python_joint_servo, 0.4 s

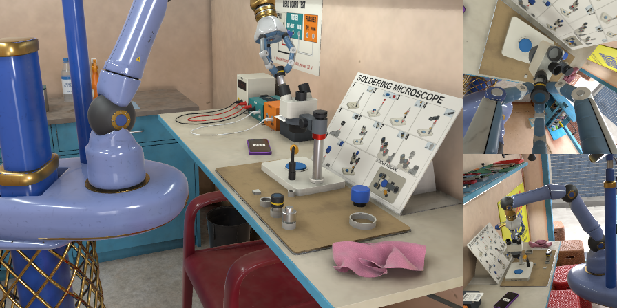R joints -39 20 4 78 -30 91 113, 468 207 297, 22 -44 -87, 31 -81 49, 25, tips 0 -20 146, 18 10 146, -18 10 146. Torso joints 541. Base. Camera 397 -1118 507, -4 95 -32, 100 4 -1
arm.servo_j([-0.679, 0.353, 0.076, 1.357, -0.520, 1.594, 1.976])
arm.gripper.move(0.025)
arm.move_thumb(0.000, -0.020, 0.146)
arm.move_index(0.018, 0.010, 0.146)
arm.move_middle(-0.018, 0.010, 0.146)
torso.move(0.541)
base.move(0.000, 0.000, 0.000)

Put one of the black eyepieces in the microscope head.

arm.servo_j([-0.667, 0.359, 0.071, 1.379, -0.520, 1.570, 1.970])
arm.gripper.move(0.010)
arm.move_thumb(0.000, -0.011, 0.142)
arm.move_index(0.006, 0.003, 0.140)
arm.move_middle(-0.006, 0.004, 0.140)
